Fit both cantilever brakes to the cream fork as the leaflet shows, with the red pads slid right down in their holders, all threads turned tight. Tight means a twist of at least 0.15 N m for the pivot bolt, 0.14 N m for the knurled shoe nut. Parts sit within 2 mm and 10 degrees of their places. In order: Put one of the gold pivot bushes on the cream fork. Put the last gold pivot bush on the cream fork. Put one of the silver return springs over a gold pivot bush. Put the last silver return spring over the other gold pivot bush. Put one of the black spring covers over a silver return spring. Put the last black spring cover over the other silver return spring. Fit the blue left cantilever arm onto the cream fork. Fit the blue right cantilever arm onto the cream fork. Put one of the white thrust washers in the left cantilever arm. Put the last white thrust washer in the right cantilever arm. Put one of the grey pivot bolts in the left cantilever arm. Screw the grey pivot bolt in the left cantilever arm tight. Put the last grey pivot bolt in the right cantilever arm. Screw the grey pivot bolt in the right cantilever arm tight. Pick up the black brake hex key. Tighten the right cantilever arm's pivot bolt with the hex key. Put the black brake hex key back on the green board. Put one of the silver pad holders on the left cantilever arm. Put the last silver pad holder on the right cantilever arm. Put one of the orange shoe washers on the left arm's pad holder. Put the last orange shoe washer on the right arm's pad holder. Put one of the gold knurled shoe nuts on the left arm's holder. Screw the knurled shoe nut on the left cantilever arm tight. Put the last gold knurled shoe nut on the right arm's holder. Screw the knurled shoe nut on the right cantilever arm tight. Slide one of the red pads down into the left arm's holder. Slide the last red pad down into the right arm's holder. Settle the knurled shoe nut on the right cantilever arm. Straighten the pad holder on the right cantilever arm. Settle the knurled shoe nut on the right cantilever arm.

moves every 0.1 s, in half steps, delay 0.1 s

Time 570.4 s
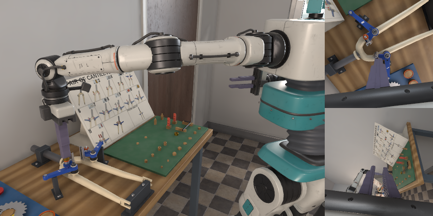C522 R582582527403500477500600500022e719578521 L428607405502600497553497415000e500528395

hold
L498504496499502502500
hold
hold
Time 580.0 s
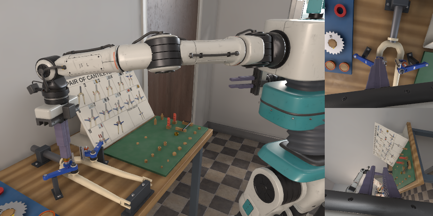C522 R582582527403500477500600500022e719578521 L428607405501600497535502594000e500528395

L498504496500618497500
L497504498500618497500
L497504498501616496500
L497504498502616497500
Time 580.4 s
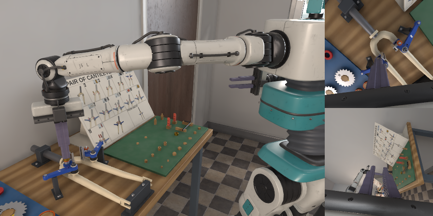C522 R582582527403500477500600500022e719578521 L428607405502600497595499532000e500528395

L497504498501616498500
L497504498501616498500e502506494
L498504499501618498500
L498504499501610498500
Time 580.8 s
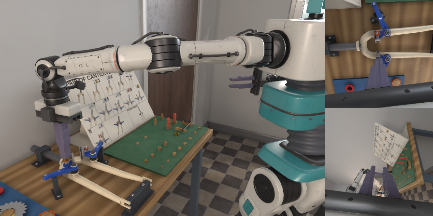C522 R582582527403500477500600500022e719578521 L428607405502600497580497439000e500529395

L498504499501568498500
hold
L498504499500506500500
hold
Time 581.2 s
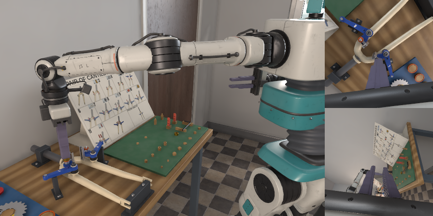C522 R582582527403500477500600500022e719578521 L428607405502600497549497413000e500529395

hold
L498498499
L498494499500494500500
L500494500499456502500
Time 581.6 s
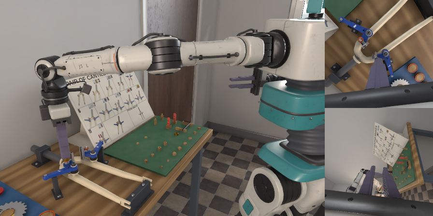C522 R582582527403500477500600500022e719578521 L428607405501600497548497413000e500529395

L500496500498418503500
L500498500498402503500
L500500500499398502500
L500502500499398502500
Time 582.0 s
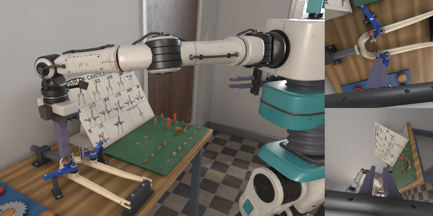C522 R582582527403500477500600500022e719578521 L428606405501600497586497448000e500528395

L500500500499398504500
L500500500499398504500
L500500500499398502500e497506500
L499500502499398502500
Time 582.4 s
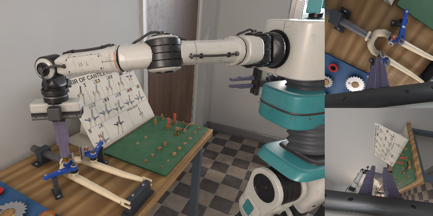C522 R582582527403500477500600500022e719578521 L428606404501600497594500533000e500528395

L499500502498398503500
L501500498498398503500
L501500498499398502500
L500500500499398502500
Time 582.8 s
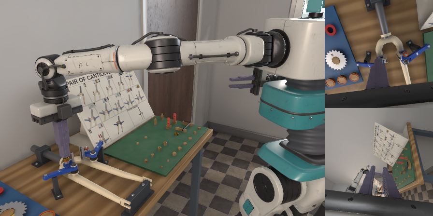C522 R582582527403500477500600500022e719578521 L427606405501600497552502585000e500528395

L500500503498398503500
L502500501499398504500
L501500498499398504500
L498500499499398502500
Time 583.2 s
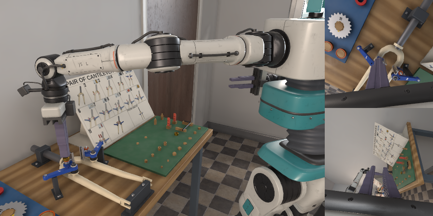C522 R582582527403500477500600500022e719578521 L428606405501600497467503594000e500527395

L499502502499406502500
L500506500499442502500
L501510498500488503500
L500508500500540500500
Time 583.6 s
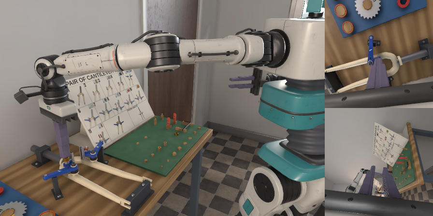C522 R582582527403500477500600500022e719578521 L428607405502600497423504564000e500527396

L501504498501582496500
L501506498501600496500e500508497
L501506498502604497500
L501504498501604496500
